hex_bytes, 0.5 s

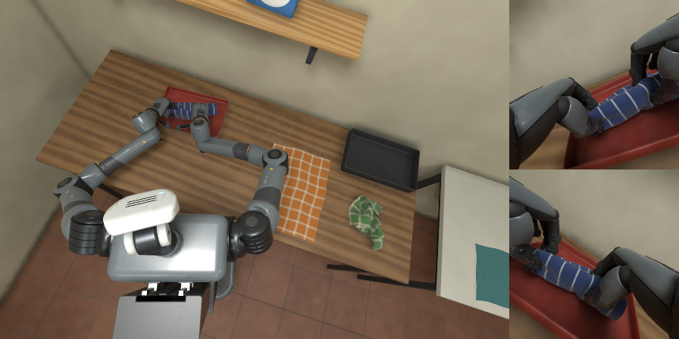R -159 1088 654, -18 94 30, 9 -29 95, 14, tips 16 25 124, 24 55 125, 6 57 126, -13 40 65. L -272 1086 665, 25 93 26, -8 29 -95, 11, tips 17 -30 124, 24 -58 125, 6 -58 125, -13 -40 65. Base. Camera 1146, 11 94 33, 99 -11 0

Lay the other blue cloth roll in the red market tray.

80177A84DA417EB8E4FED8008008008008008008008008008008008007E986C84E5868167ECE9C800800800800800800800800800800800800800800800
